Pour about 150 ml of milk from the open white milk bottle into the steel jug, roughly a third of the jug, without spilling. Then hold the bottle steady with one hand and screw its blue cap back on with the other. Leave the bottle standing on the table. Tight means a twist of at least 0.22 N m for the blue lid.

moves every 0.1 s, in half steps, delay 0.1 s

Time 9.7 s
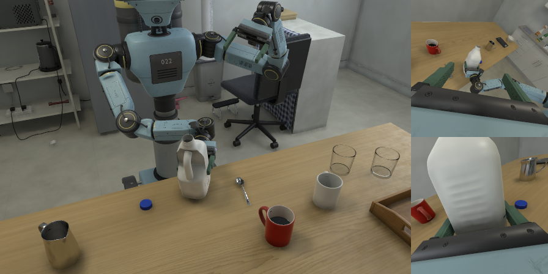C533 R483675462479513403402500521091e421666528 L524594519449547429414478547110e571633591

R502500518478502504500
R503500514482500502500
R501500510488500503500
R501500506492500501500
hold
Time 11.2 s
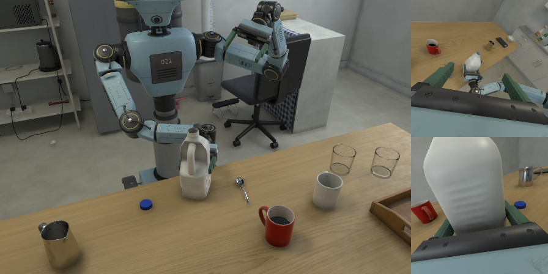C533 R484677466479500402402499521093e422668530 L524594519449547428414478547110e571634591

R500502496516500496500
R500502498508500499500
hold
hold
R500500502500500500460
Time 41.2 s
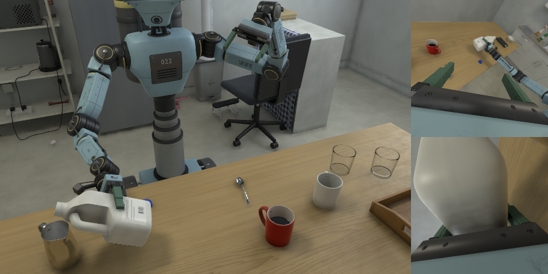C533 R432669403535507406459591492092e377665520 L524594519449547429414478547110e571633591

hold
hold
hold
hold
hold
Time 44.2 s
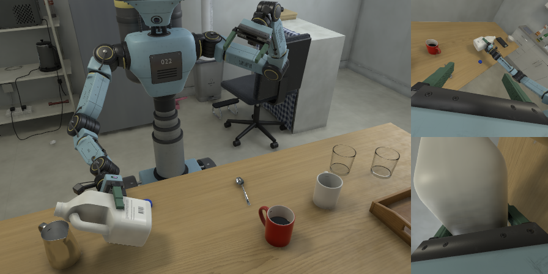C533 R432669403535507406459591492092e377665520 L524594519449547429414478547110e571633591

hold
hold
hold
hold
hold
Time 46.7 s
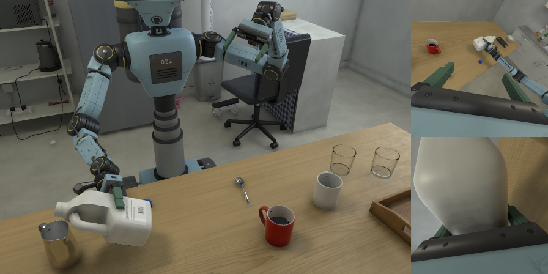C533 R432669403535507406459591492092e377665520 L524594519449547429414478547110e571633591

hold
hold
hold
hold
hold
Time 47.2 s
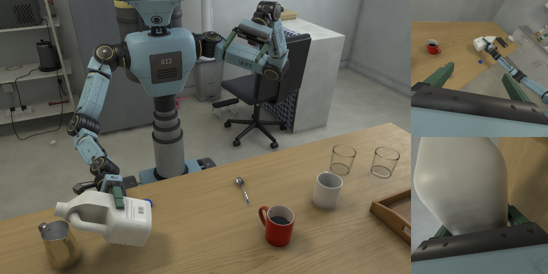C533 R432669403535507406459591492092e377665520 L524594519449547429414478547110e571633591

hold
hold
hold
hold
hold
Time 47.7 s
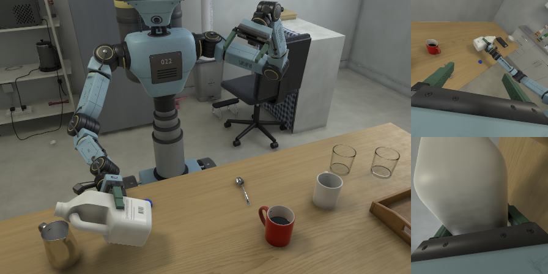C533 R432669403535507406459591492092e377665520 L524594519449547429414478547110e571633591

hold
hold
hold
hold
hold
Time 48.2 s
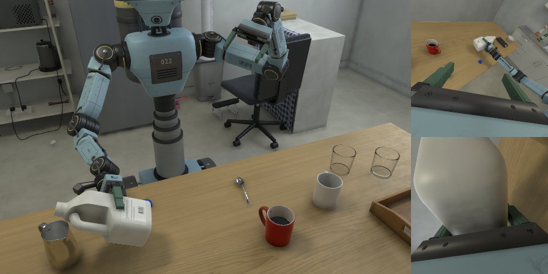C533 R432669403535507406459591492092e377665520 L524594519449547429414478547110e571633591

hold
hold
hold
hold
hold
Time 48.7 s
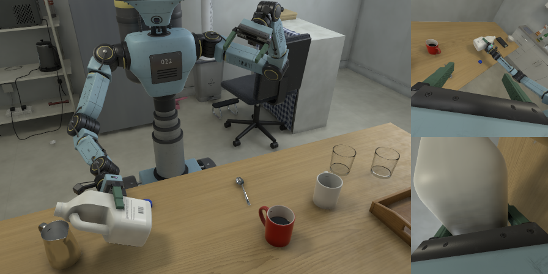C533 R432669403535507406459591492092e377665520 L524594519449547429414478547110e571633591

hold
hold
hold
hold
hold
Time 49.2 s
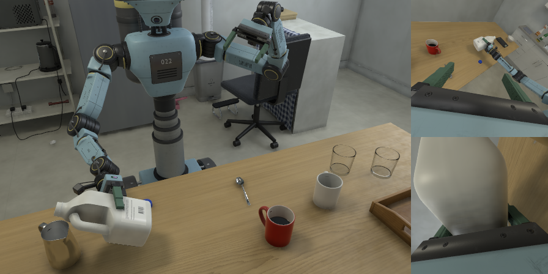C533 R432669403535507406459591492092e377665520 L524594519449547429414478547110e571633591

hold
hold
hold
hold
hold
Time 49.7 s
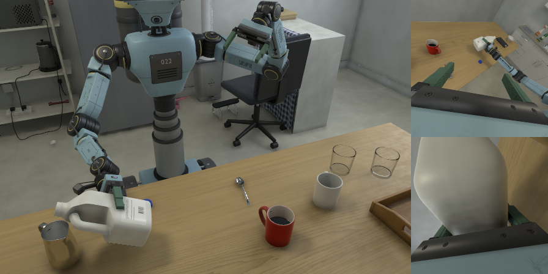C533 R432669403535507406459591492092e377665520 L524594519449547429414478547110e571633591

hold
hold
hold
hold
hold
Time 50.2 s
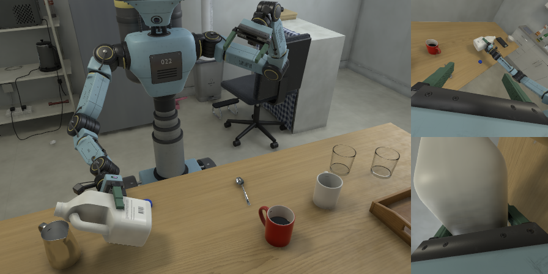C533 R432669403535507406459591492092e377665520 L524594519449547429414478547110e571633591

hold
hold
hold
hold
hold
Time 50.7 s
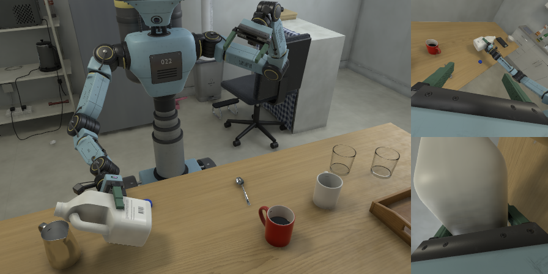C533 R432669403535507406459591492092e377665520 L524594519449547429414478547110e571633591

hold
hold
hold
hold
hold
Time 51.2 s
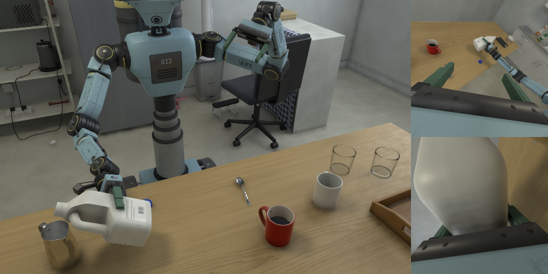C533 R432669403535507406459591492092e377665520 L524594519449547429414478547110e571633591

hold
hold
hold
hold
hold
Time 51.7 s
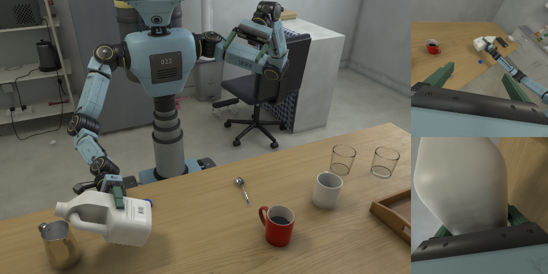C533 R432669403535507406459591492092e377665520 L524594519449547429414478547110e571633591

hold
hold
hold
hold
hold
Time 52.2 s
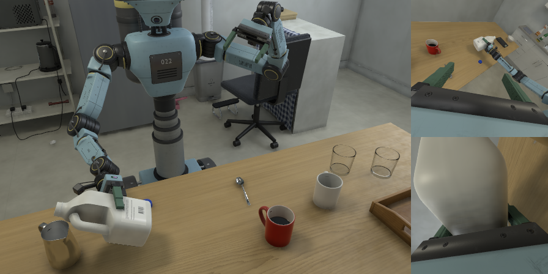C533 R432669403535507406459591492092e377665520 L524594519449547429414478547110e571633591

hold
hold
hold
hold
hold
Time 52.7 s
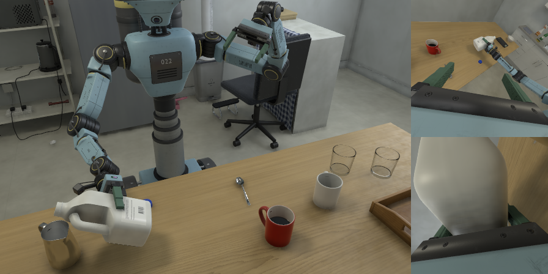C533 R432669403535507406459591492092e377665520 L524594519449547429414478547110e571633591

hold
hold
hold
hold
hold
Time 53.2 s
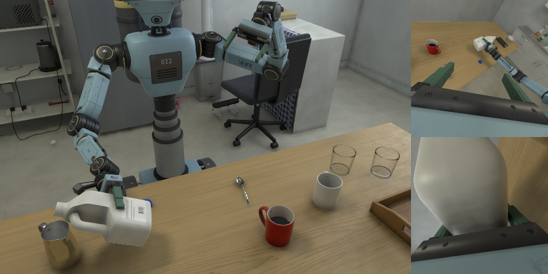C533 R432669403535507406459591492092e377665520 L524594519449547429414478547110e571633591

hold
hold
hold
hold
hold
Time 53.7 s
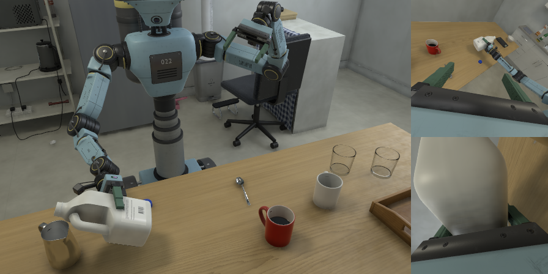C533 R432669403535507406459591492092e377665520 L524594519449547429414478547110e571633591

hold
hold
hold
hold
hold
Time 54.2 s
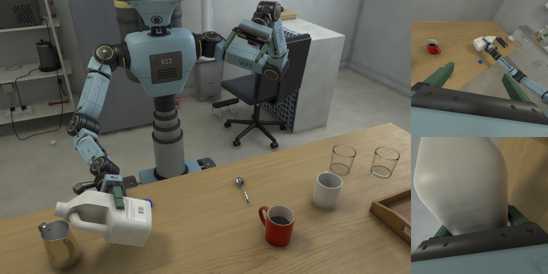C533 R432669403535507406459591492092e377665520 L524594519449547429414478547110e571633591

hold
hold
hold
hold
hold
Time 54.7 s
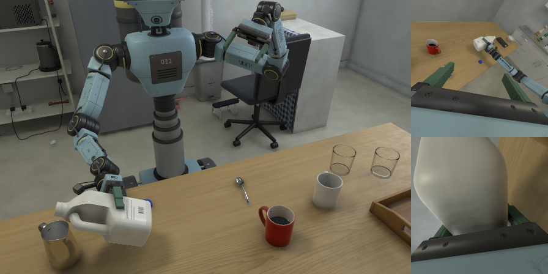C533 R432669403535507406459591492092e377665520 L524594519449547429414478547110e571633591

hold
hold
hold
R500490502498500504500
R498492502495500508500
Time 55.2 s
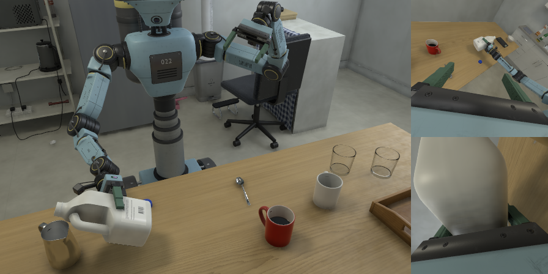C533 R432669403535507406459591492092e377665520 L524594519449547429414478547110e571633591

R494494499495502514500
R492496499494502520500
R490494501494502524500
R492494501491502527500
R496490502491504531500
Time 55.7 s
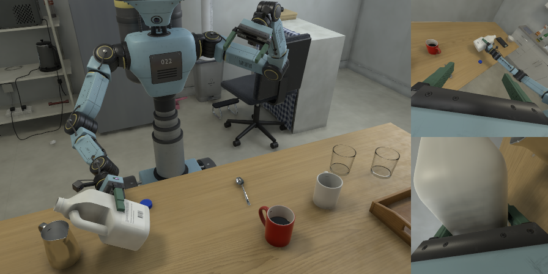C533 R430670402532511406444583491092e375663519 L524594519449548429414478547110e571633591

R500488502491506533500
R508484503493508533500
R512480503493510531500
R516478505493512531500
R517480508495512532500
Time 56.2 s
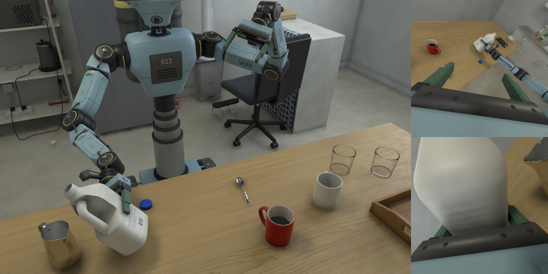C533 R431670402521515403420559492092e375659516 L524594519449548429414478547110e571633591

R523482512495514530500
R526484523495516530500
R538486544498514526500
R546486563498514522500
R549490575498512516500
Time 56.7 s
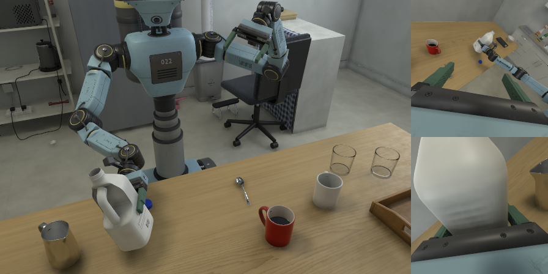C533 R437668408502518402405532504092e383657515 L524594519449548429414478547110e571633591

R547492577499512512500
R545494579499510510500
R547492579499510508500
R547492577499510508500
R549492579499510510500
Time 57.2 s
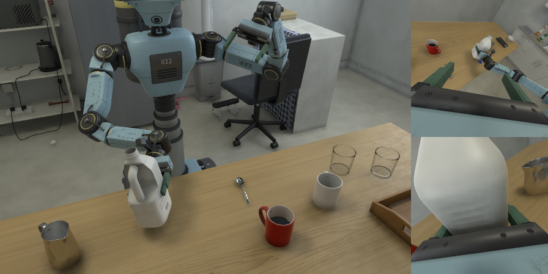C533 R451668429489519402403519515092e391662517 L524594519449547429414478547110e571633591

R549494579499510510500
R549494581499510510500
R549494579499512510500
R549496579499510510500
R547496579499510510500
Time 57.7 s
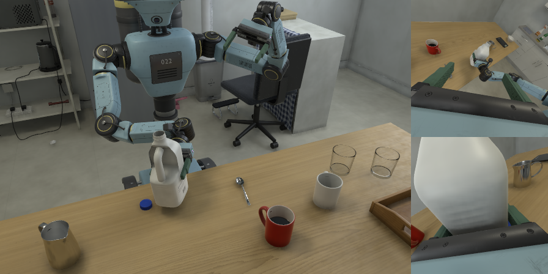C533 R464669450477519405404508525092e405666521 L524594519449548429414478547110e571633591

R541500572499510508500e556498519
R533512553499506506500
R521524530498502504500
R509528515498502502500
R503520506
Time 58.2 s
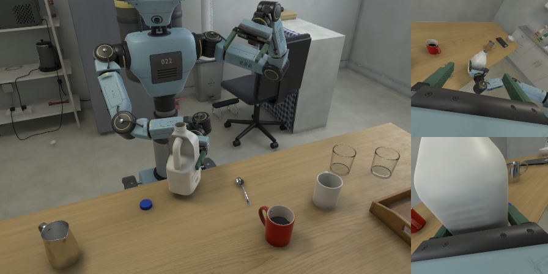C533 R474673465469518407405501532092e418667526 L524594519449547429414478547110e571633591

R502510502
R500506502
R500500502
hold
R500498502
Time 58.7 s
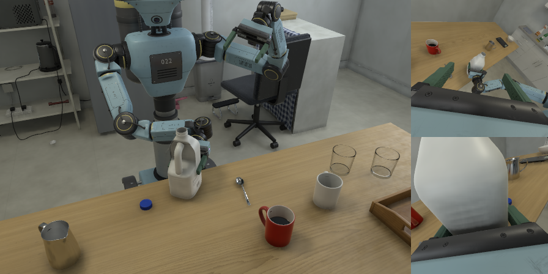C533 R474677466468518407405501532092e418668528 L524594519449547429414478547110e571633591

hold
hold
hold
hold
hold
